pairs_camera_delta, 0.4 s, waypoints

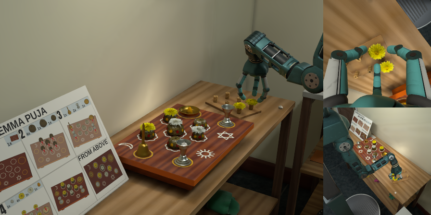R 350 -44 1879, -3 92 40, -36 36 -86, 53, tips 0 -35 153, 30 18 152, -30 18 153. Base. Camera 763, 3 -92 -40

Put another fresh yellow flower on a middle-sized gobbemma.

position x=+0 y=+16 z=+7 rotation rx=-0.3 ry=-0.3 rz=-0.3 grip=-15 thumb thumb_x=+0 thumb_y=+8 thumb_z=+0 index index_x=-6 index_y=-3 index_z=+0 middle middle_x=+8 middle_y=-5 middle_z=+0 | base forward=+0 left=+0 turn_left=+0.0
